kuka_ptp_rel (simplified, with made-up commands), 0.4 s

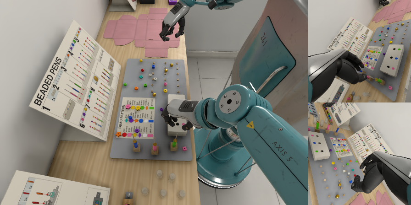R joints 23 46 -17 139 49 -89 20, 388 -209 213, 0 0 -100, 87 50 0, 15, tips 17 26 106, 17 68 108, 6 44 74. L joints 117 60 -127 141 46 -50 67, 377 175 212, 0 0 -100, -87 50 0, 20, tips 15 -30 124, 24 -64 126, 6 -64 125. Torso joints 359. Base. Camera 438 398 660, 2 -55 -84, -100 -3 -1

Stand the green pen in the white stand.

R: PTP_REL {A1 -0.32, A2 -0.03, A3 -0.09, A4 -0.07, A5 -0.27, A6 0.25, A7 -0.11}
R: GRIP(15.2)
L: PTP_REL {A1 -7.21, A2 0.34, A3 2.65, A4 -1.17, A5 -5.01, A6 -0.51, A7 0.48}
L: GRIP(20.1)
SET_torso({t1 1.7})
